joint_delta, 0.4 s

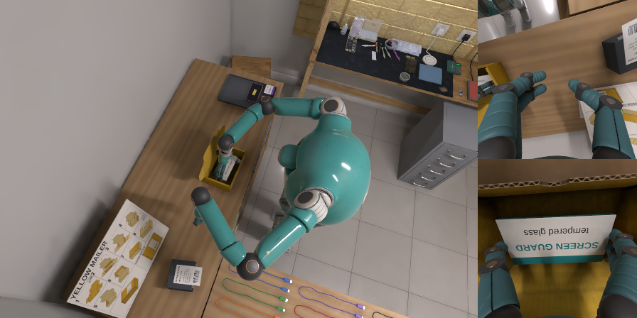R joints 75 20 -64 81 68 -91 -15, 452 26 39, 0 2 -100, 6 100 2, 126, tips 0 -85 140, 12 82 141, -12 82 142. L joints 59 80 -35 106 92 -102 -67, 421 363 212, 0 0 -100, 28 96 0, 34, tips 0 26 145, 12 -25 147, -12 -25 146. Torso joints 482. Base. Camera 199 719 1510, 12 -46 -88, -95 -32 4

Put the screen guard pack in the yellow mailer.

R479489485478479528488500t500513506i500490504m500490505 L500500500500500500500501t500500500i500500500m500500500 B500500500
